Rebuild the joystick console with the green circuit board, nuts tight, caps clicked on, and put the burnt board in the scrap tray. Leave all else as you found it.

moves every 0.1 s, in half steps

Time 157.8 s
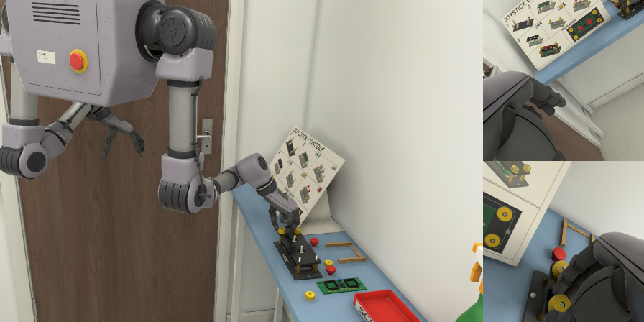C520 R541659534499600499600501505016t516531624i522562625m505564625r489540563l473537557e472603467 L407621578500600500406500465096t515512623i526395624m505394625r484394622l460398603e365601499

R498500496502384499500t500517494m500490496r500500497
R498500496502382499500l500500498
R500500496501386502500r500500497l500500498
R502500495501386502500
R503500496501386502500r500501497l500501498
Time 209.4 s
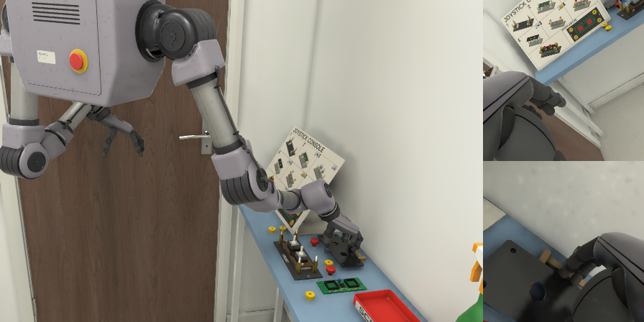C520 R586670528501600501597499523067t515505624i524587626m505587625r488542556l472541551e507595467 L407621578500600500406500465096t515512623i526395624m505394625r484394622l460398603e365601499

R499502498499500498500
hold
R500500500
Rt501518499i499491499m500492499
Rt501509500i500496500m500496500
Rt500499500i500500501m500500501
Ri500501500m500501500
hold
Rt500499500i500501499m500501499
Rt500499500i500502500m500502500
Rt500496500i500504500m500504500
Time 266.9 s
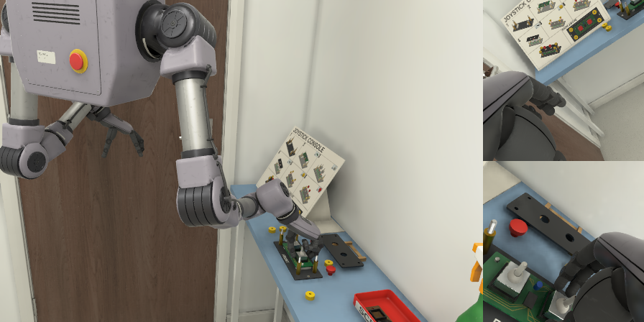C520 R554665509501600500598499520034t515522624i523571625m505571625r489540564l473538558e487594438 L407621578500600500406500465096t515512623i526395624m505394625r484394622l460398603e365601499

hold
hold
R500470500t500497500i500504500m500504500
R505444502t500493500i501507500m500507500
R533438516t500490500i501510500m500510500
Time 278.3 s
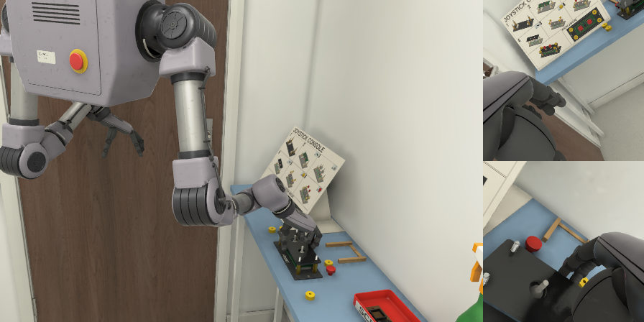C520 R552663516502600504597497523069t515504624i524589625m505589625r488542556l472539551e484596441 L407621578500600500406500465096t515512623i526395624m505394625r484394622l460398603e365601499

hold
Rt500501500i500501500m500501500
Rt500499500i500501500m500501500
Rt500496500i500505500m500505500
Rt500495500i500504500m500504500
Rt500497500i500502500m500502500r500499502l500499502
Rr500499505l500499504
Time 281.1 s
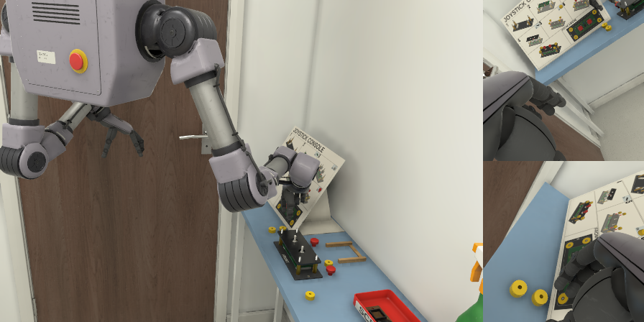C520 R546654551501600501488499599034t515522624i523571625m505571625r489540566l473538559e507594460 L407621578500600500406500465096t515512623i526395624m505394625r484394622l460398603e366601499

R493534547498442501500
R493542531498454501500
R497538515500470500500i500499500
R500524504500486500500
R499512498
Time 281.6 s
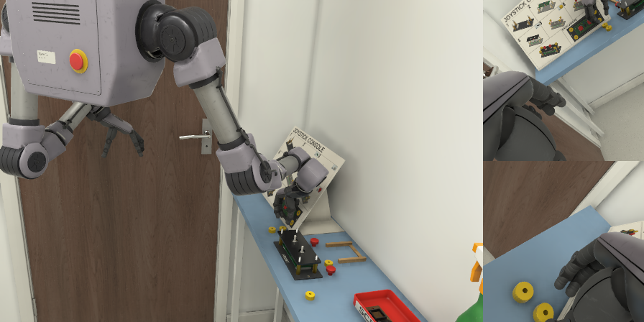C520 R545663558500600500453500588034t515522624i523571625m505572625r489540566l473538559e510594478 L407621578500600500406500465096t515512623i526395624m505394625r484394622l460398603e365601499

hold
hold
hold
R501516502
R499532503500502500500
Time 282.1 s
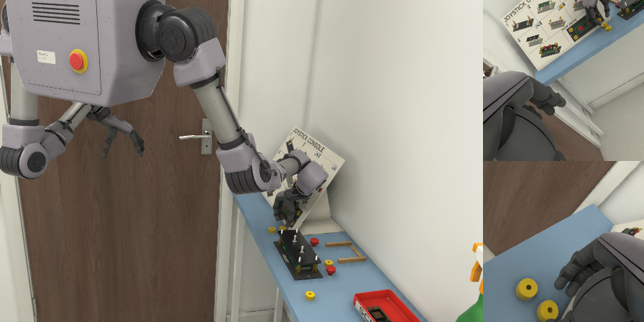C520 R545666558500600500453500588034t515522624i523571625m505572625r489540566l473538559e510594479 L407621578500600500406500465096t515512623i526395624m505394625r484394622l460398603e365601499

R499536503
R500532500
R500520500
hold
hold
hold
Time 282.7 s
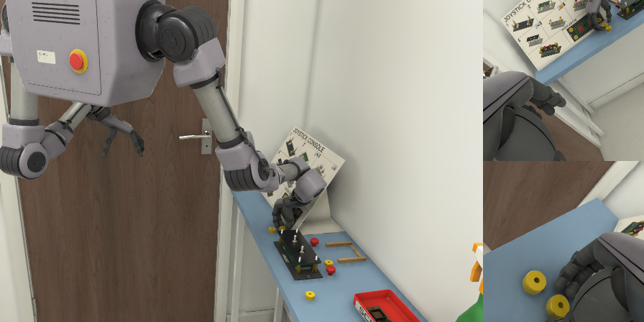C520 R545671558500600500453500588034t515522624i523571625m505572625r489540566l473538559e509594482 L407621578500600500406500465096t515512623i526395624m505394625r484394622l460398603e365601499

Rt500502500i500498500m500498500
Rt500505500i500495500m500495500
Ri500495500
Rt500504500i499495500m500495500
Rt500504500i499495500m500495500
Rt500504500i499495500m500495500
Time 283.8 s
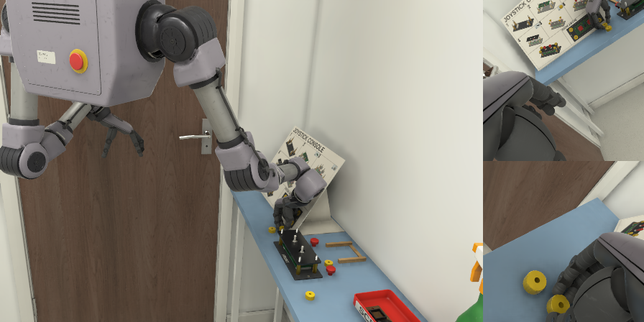C520 R545671558500600500453500588018t515530624i522562625m505563625r489540564l473538558e509594482 L407621578500600500406500465096t515512623i526395624m505394625r484394622l460398603e365601499

R500492500i499490497m500491497r500500497
R501482497500496500500r500500497l500500498
R509462482500480500500i499489497r500500497l500500498
R516444465500464500500m500491496r500500497l500500498
R522440450500450500500r500501497l500501498
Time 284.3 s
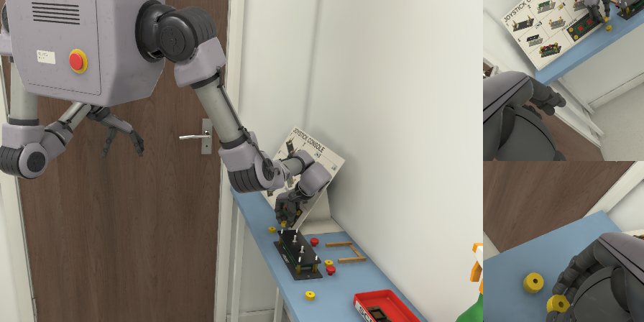C520 R546663555501600500441500581017t515531624i522562626m505563625r489540560l473538554e513593478 L407621578500600500406500465096t515512623i526395624m505394625r484394622l460398603e365601499

R522442443499438503500
R524444442499436503500t501518494r500501498l500501498
R524448442498438501500
R520458447498452501500
R518468457499466503500r500501499l500501499
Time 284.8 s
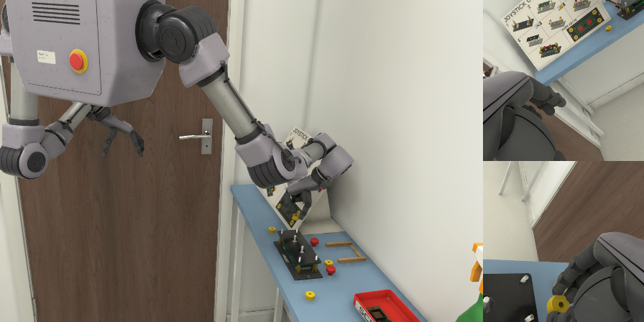C520 R552649540501600500408501540017t515530624i522562626m505562625r488541557l472539552e523586474 L407621578500600500406500465096t515512623i526395624m505394625r484394622l460398603e365601499

R511488474499482503500
R504502491
R499506498
hold
hold
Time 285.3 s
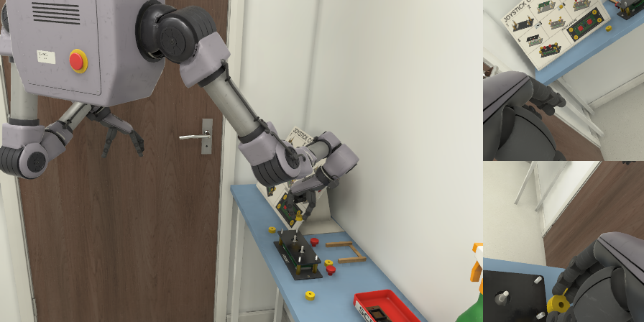C520 R554648536500600500405500532017t515530624i522562626m505562625r488542556l472540551e525585474 L407621578500600500406500465096t515512623i526395624m505394625r484394622l460398603e365601499

hold
hold
R500504500
R500508500
R498510501
R497510499
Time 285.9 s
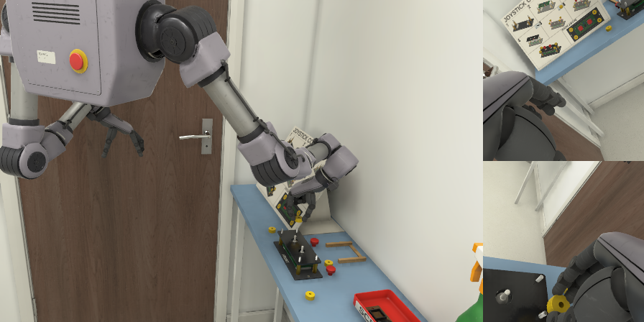C520 R553650536499600500405499532017t515530624i522562626m505562625r488542556l472540551e524585475 L407621578500600500406500465096t515512623i526395624m505394625r484394622l460398603e365601499

R499510498
R500510500
R498510501
R500510500
R500510500
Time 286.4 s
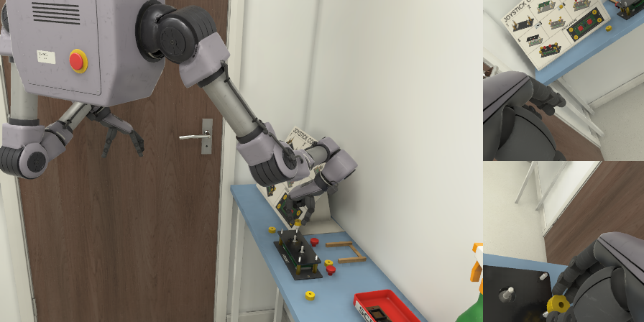C520 R553653536499600500405499532017t515530624i522562626m505562625r488542556l472540551e524586476 L407621578500600500406500465096t515512623i526395624m505394625r484394622l460398603e365601499

R500510500
R500510500
R500510500
R500510500
R500510500
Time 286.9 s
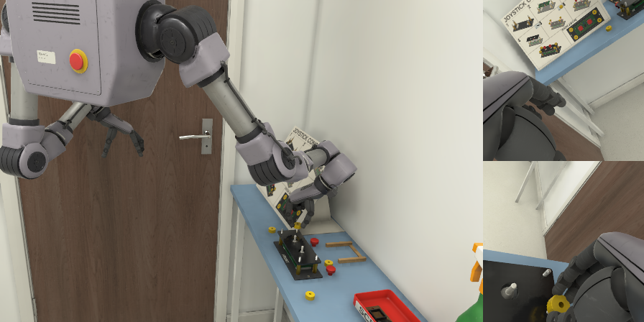C520 R553656536499600500405499532017t515530624i522562626m505562625r488542556l472540551e523586477 L407621578500600500406500465096t515512623i526395624m505394625r484394622l460398603e365601499

R500508500
R500508500
R500508500
R500508500
R500508500
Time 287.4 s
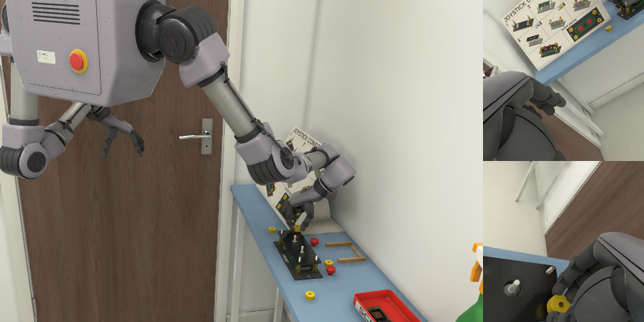C520 R553658536499600500405499532017t515530624i522562626m505562625r488542556l472540551e522586479 L407621578500600500406500465096t515512623i526395624m505394625r484394622l460398603e365601499

R500508500
R500506500
R500504500
hold
hold
R500502500499518498500t503519494m500492497r500501500
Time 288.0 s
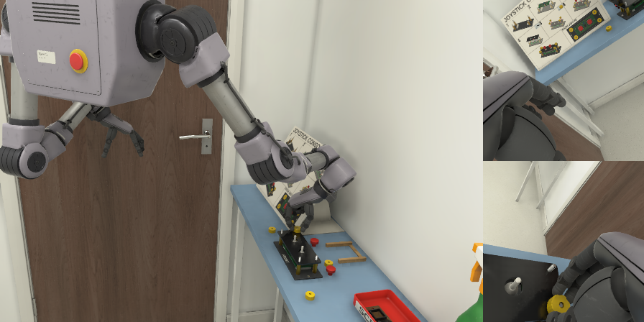C520 R553659536499600500405499532017t515530624i522561626m505562625r488542556l472540551e522587480 L407621578500600500406500465096t515512623i526395624m505394625r484394622l460398603e365601499

R500500500499550498500
R500500500499572498500
R500500500502580499500
R499502498502586499500
R499502498502594499500
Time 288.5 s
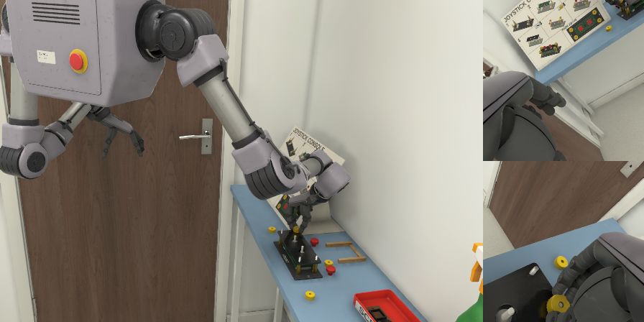C520 R553659536500600499443501582017t515530624i522562626m505562625r488543556l472540551e520587459 L407621578500600500406500465096t515512623i526395624m505394625r484394622l460398603e365601499

R498502501502598499500
R497502499502600499500
R497502499502602499500
R498502501502604499500
R498502501501606497500
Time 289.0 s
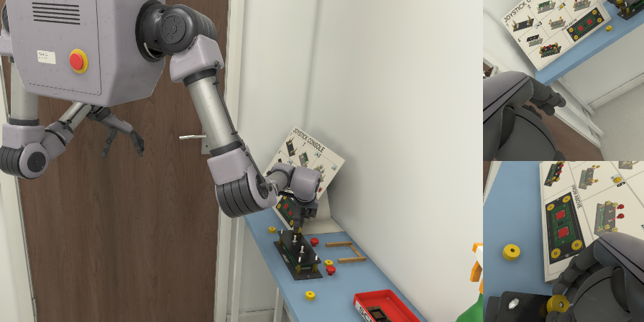C520 R553659537499600500533501594017t515530624i522562626m505562625r488543556l472540551e503593447 L407621578500600500406500465096t515512623i526395624m505394625r484394622l460398603e365601499

R498502501499606498500
R498502501499608498500
R498502501499610498500
R498502501499608498500
R498502501499608498500
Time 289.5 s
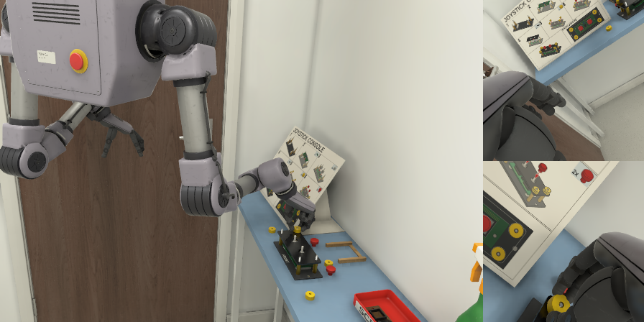C520 R553659537499600500597501524017t515531624i522562626m505563625r488543556l472540551e485601463 L407621578500600500406500465096t515512623i526395624m505394625r484394622l460398603e366601499

R498502501499610498500i499488496
R498502501497610499500
R498500501497586499500
R498500501497542499500
R497500499498512501500
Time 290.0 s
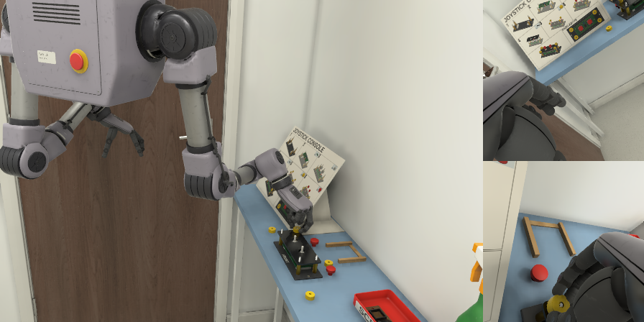C520 R554659537500600500585500448017t515531624i522562626m505563625r488543556l472540551e485601483 L407621578500600500406500465096t515512623i526395624m505394625r484394622l460398603e366601499

hold
hold
Rt501510497i500494498m500495498
R498502501500498500500t499500500i500500501m500499500
Rt500499500i500501500m500501500
R497502499501490502500
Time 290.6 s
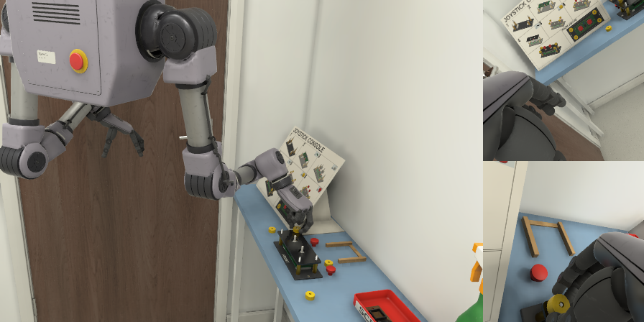C520 R553659537500600500585500448020t515529624i522563627m505564626r488543556l472540551e485601484 L407621578500600500406500465096t515512623i526395624m505394625r484394622l460398603e365601499

R497502499501454502500t500499500i500501499m500501500
R497502499500418500500m500501500
R497500499500402500500t500495500i500504500m500505500
R498500501500394500500t500495500i501506499m500506499r500498504l500499504
R499498498503396501500t500497500m500504499r500497506
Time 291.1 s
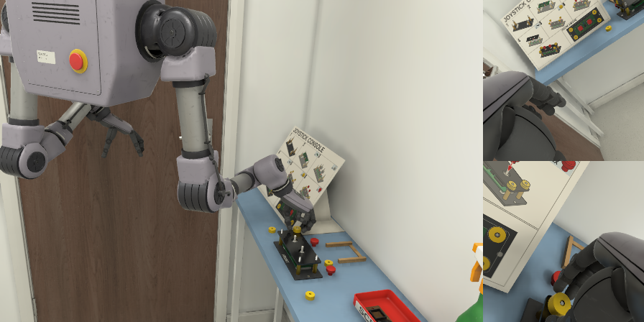C520 R553659537500600499599501516028t515525624i522568626m505569625r488543557l472540552e484602465 L407621578500600500406500465096t515512623i526395624m505394625r484394622l460398603e365601499

R500498496503394501500i500502500m500501500r500497507l500499505
R501498497503396501500r500499505l500499504
R502498499503396501500i500499500m500499500r500500504l500499504
R502498499503396501500i500499500m500499500
R502498499501398502500
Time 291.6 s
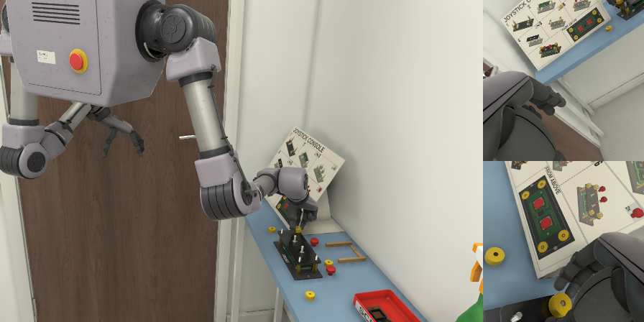C520 R552659536501600499541501591030t515524624i523570625m505570625r489540565l473538559e500595448 L407621578500600500406500465096t515512623i526395624m505394625r484394622l460398603e365601499

R502498499501396502500
R504498498501394502500
R504498500500396504500
R503496501500396504500
R504496503501398502500
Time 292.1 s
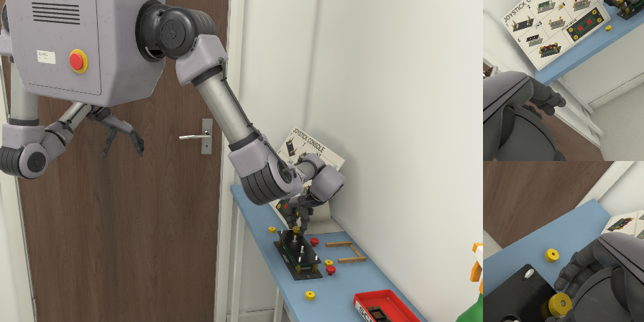C520 R553659536501600500446501584030t515524624i522569626m505569625r489540566l473538559e520587457 L407621578500600500406500465096t515512623i526395624m505394625r484394622l460398603e365601499

R503498501499404503500
R498496501499438503500
R498496501499478503500
hold
hold
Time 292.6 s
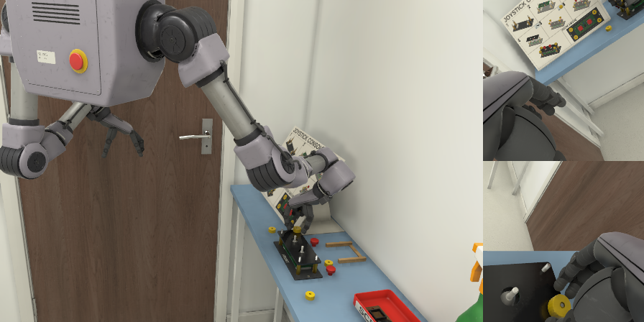C520 R553659536500600501414500551030t515525624i522569626m505569625r489540566l473538559e522587472 L407621577500600500406500465096t515512623i526395624m505394625r484394622l460398603e365601499

hold
hold
Rt500503500i500496500m500497500
R503500501498502501500t500505500i499494500m500495500
Rm500495500
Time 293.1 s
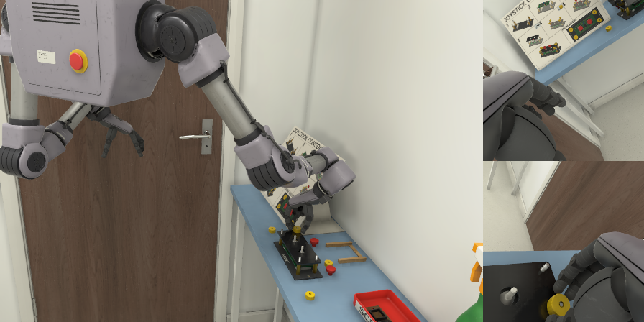C520 R553659536500600500415500552023t515528624i522565626m505566625r489540566l473538559e522587472 L407621578500600500406500465096t515512623i526395624m505394625r484394622l460398603e365601499

R500500500500504500500t500504500i499494500m500495500
Rt500504500i500499500m500495500
R500500500499502498500t500499500m500498500
R502500499499520498500t501507498i500495498m500497498
R499500498500550500500t502515495i499490497m500494496r500500497l500500498
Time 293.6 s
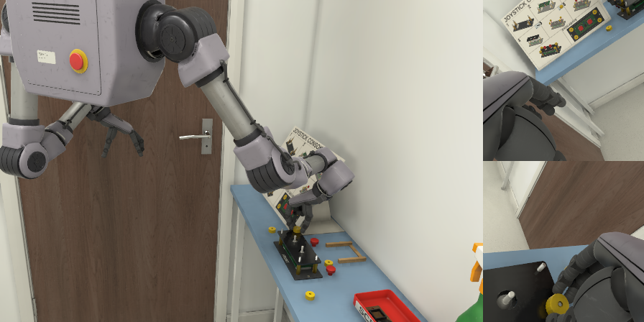C520 R553659536500600499422501563019t514529624i522563625m505563625r489540566l473538559e522587470 L407621578500600500406500465096t515512623i526395624m505394625r484394622l460398603e365601499

R499500498500572500500t502521493i499488496m500491496
R499500498500584500500r500500497l500500497
R499500498502590499500r500500497
R498500501502598499500t503518494l500500498
R498500501502600499500r500500497l500500498
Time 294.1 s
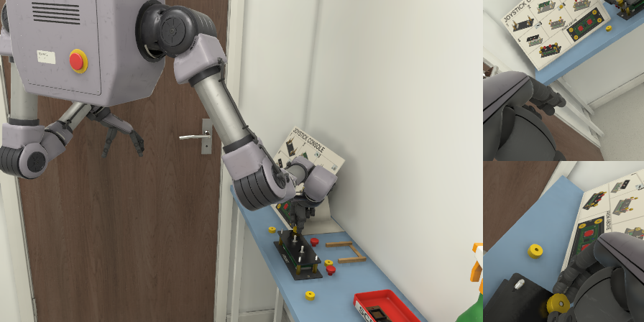C520 R553659536499600499493501600017t514531624i522563625m505563625r489540561l473538556e515588450 L407621578500600500406500465096t515512623i526395624m505394625r484394622l460398603e365601499

R498500501502600499500
R498500501501598497500r500501497l500501498
R498500501501598497500
R499500503499602498500
R499500503499604498500t503518494r500501498l500501498
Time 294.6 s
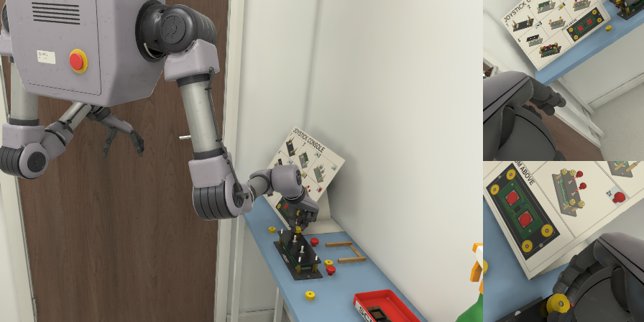C520 R553659537498600500577501564017t514531624i522563625m505563625r488541557l473539553e493598451 L407621578500600500406500465096t515512623i526395624m505394625r484394622l460398603e365601499

R499500503499606498500
R499500503499604498500
R499500503499602498500
R499500503497604499500
R501500502497606499500
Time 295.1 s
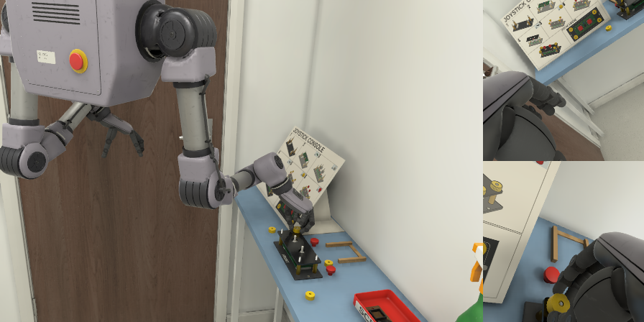C520 R553659537499600501596501472017t514531624i522563625m505563625r488542556l472540552e483602473 L407621578500600500406500465096t515512623i526395624m505394625r484394622l460398603e366601499

R502500504497604499500
R501500502497578499500
R499498503497536499500
hold
hold
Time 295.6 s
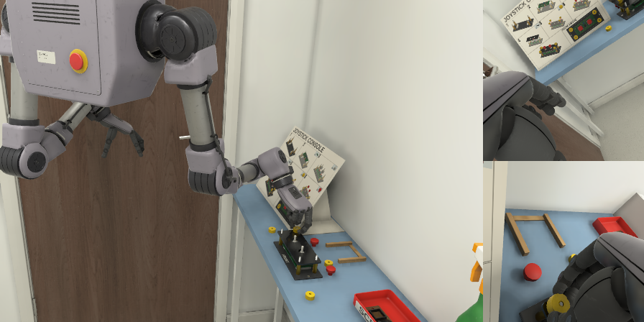C520 R553659537500600500574500433017t514531624i522563625m505563625r488542556l472540552e487600488 L407621577500600500406500465096t515512623i526395624m505394625r484394622l460398603e365601499

hold
Rt502509497i500494498m500495498
Rt500499500i500499500m500499500
R499500503501498502500i500501500m500501500
R499500503501490502500
R499500503500452500500t500499500i500501500m500501500
R498500501500412500500
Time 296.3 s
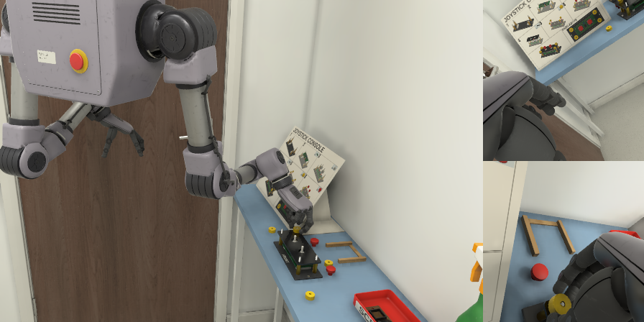C520 R553659537499600500589501454021t514529624i522565626m505566626r488542556l472540552e485601484 L407621578500600500406500465096t515512623i526395624m505394625r484394622l460398603e365601499

R496500497500394500500t500496500i500504500m500503499
R499500498502392499500m500503499
R499500498502392499500
R498500496501392502500r500499504l500499503
R500500496501390502500i500501500r500499505l501498505
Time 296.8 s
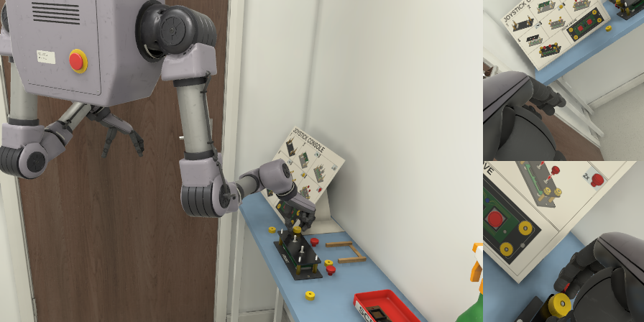C520 R553659537500600499585501552028t514525624i522569626m505569625r488541558l473539553e486601459 L407621578500600500406500465096t515512623i526395624m505394625r484394622l460398603e365601499

R501500497503390501500t501499501r500500507l501498506
R501500497503392501500r500499506
R501500497501394502500r500499505l500500503
R504498498502396504500
R504498498500396504500
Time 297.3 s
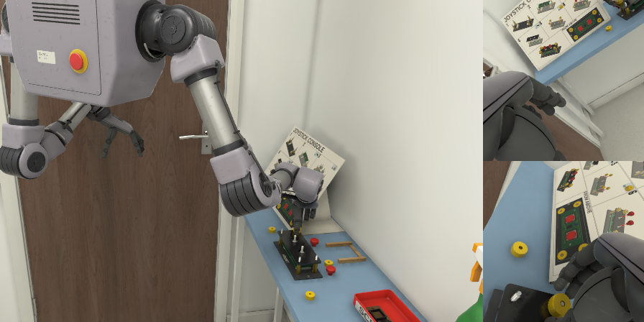C520 R553659536501600499501501600030t515524625i522569626m505569625r489540566l473538559e508591447 L407621577500600500406500465096t515512623i526395624m505394625r484394622l460398603e365601499

R502498499500392504500
R502498499500392504500
R502498499499390503500
R501496502499394503500
R498496501500426504500
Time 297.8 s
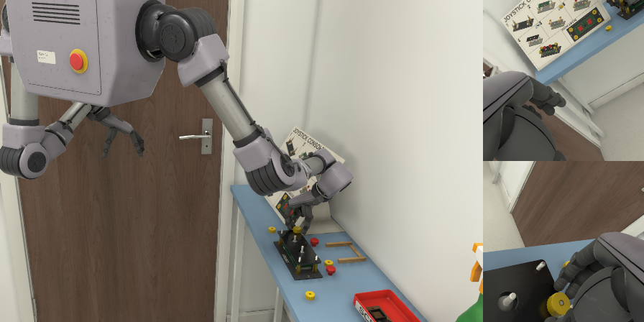C520 R553659537502600501418501558030t515524625i522569626m505569625r489540566l473538559e521587467 L407621578500600500406500465096t515512623i526395624m505394625r484394622l460398603e366601499

R498498501498468505500
hold
R499500498498500501500
hold
Rt500503500i500498500
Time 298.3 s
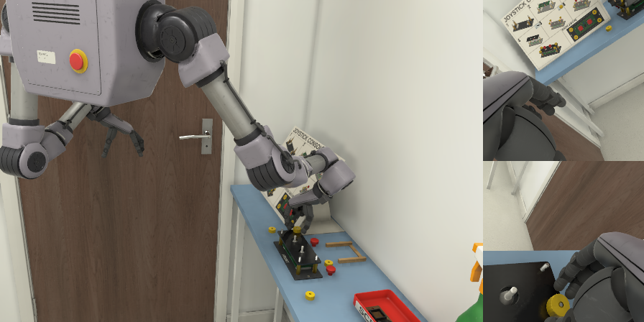C520 R553659536500600500414500552030t515524625i522569626m505569625r489540566l473538559e522587472 L407621578500600500406500465096t515512623i526395624m505394625r484394622l460398603e365601499

Rt500506500i500495500m500497501
R502500499500502500500t500506500i499494500m500496501
R502500499500504500500t500506500i499494500m500496501
Rt500500499i499494500m500494500
R500500500500502500500i500499499m500494499
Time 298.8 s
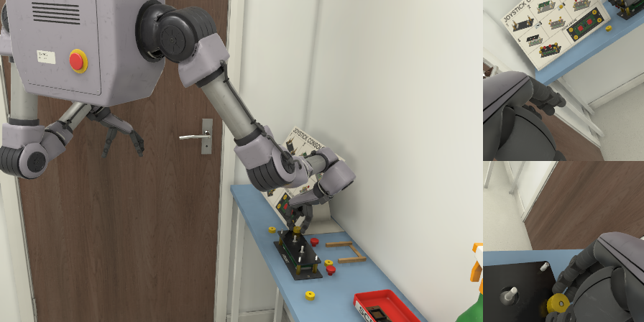C520 R553659536500600500415500553020t515529625i522563626m505564626r489540566l473538559e522587471 L407621578500600500406500465096t515512623i526395624m505394625r484394622l460398603e365601499

R500500500499506498500t501508498i500496498m500497498
R502500499499530498500t501517496i499493498m500495498r500500497l500500498
R502500499500558500500t502520495i499491498m500494497
R500498500500578500500t501517495m500493497r500500497l500500497
R498500501500584500500t502518494i499489496m500491496r500500497
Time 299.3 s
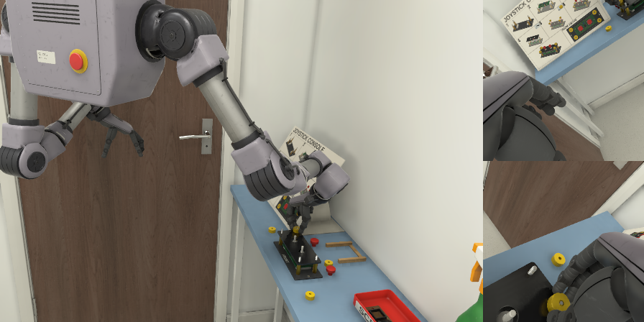C520 R553659536500600498448501586017t515532624i522564626m505564626r489540563l473538557e520587460 L407621577500600500406500465096t515512623i526395624m505394625r484394622l460398603e365601499

R498500501502592499500t502519494i499488496m500490496l500500498
R498500501502598499500t503520493i499488496m500490496r500500497l500500498
R498500501502598499500r500501497l500500498
R499500503501598497500l500501498
R499500503501598497500r500501497l500501498
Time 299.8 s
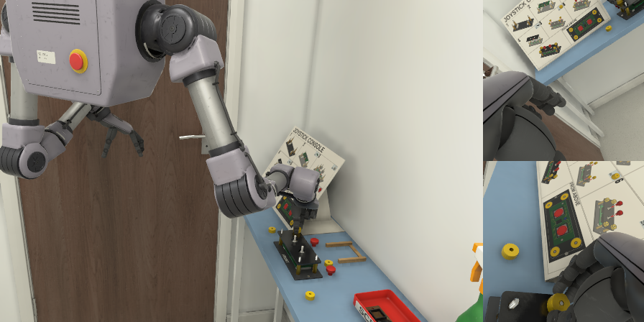C520 R553659536499600499535501594017t515532624i522563626m505564625r488541558l473538553e505592447 L407621578500600500406500465096t515512623i526395624m505394625r484394622l460398603e365601499

R499500503501602497500
R500500504499604498500r500501498l500501498
R502500504499602498500
R502500504499604498500
R502500504496604497500
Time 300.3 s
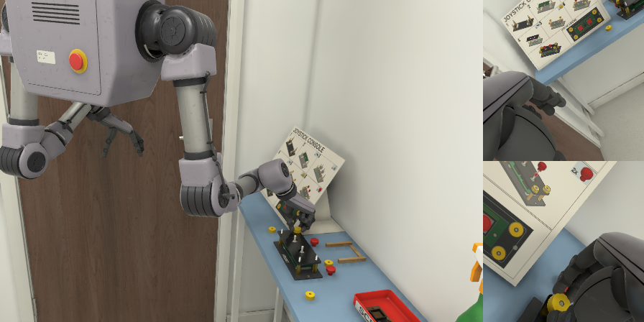C520 R553659537498600501597501523017t515531624i522563625m505563625r488542556l472539551e486601460 L407621577500600500406500465096t515512623i526395624m505394625r484394622l460398603e366601499

R502500504496604497500
R501500502497602499500
R503500501497602499500
R503500501497600499500
R501498502497566499500
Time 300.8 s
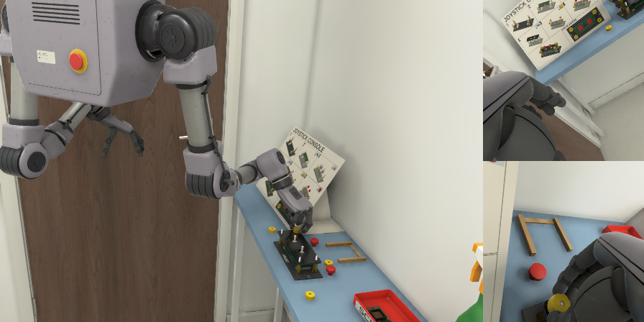C520 R554659537500600502577501437017t514531624i522563625m505563625r488542556l472539551e485601484 L407621578500600500406500465096t515512623i526395624m505394625r484394622l460398603e366601499

R501498502496528502500
hold
Rt503516495i499491497m500493497r500501500l500501499
Rt503513496i499493498m500495498
Rt501505499i500497499m500498499l500501500
R500498500500498500500t499500500i500499500m500499500r500499500l500499501
Rt500499500i500501500m500501500
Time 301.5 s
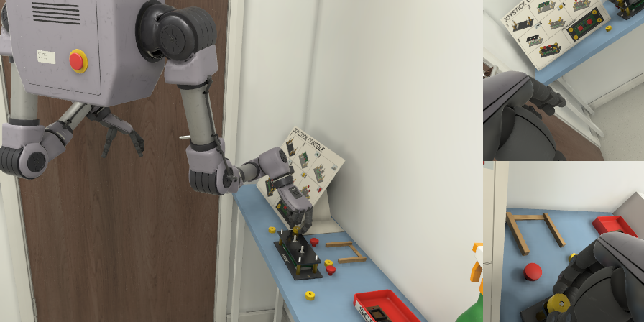C520 R554659537500600500574501433019t514530625i522564626m505564626r488543556l472540551e487600488 L407621578500600500406500465096t515512623i526395624m505394625r484394622l460398603e365601499

R500500500500494500500
R498500501500460500500t500500499i500501500m500501500
R498500501500418500500t500498500i500502500m500502500
R496502497500394500500t500495500i500505500m500505499r500499502l500500501
R496500497500390500500m500505499r500499505l500499504
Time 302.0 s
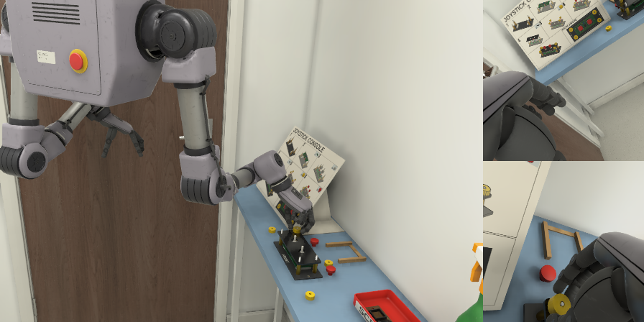C520 R553659537499600500598501479025t514527624i522567626m505567626r488542556l472539552e483602475 L407621578500600500406500465096t515512623i526395624m505394625r484394622l460398603e365601499

R499500498502392499500t501497500m500502500r500500506l500498505
R501500497503388501500r500499506l500499505
R500500496503390501500r500499505l500499504
R499498498503390501500l500500503
R499498498503392501500r500500502
